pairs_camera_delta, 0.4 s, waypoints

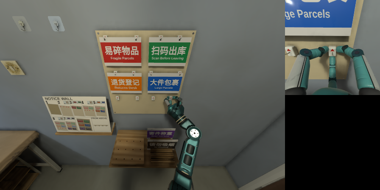R 193 29 643, 1 -57 82, 87 41 28, 25, tips 0 -21 152, 18 10 152, -18 10 151. Base. Head 86 33. Camera 733, 0 -84 -55

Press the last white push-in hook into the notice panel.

position x=+0 y=+1 z=-3 rotation rx=+0.1 ry=+0.0 rz=+0.0 grip=+5 thumb thumb_x=+0 thumb_y=-2 thumb_z=-1 index index_x=+2 index_y=+1 index_z=-1 middle middle_x=-2 middle_y=+1 middle_z=-1 | base forward=+0 left=+0 turn_left=+0.0
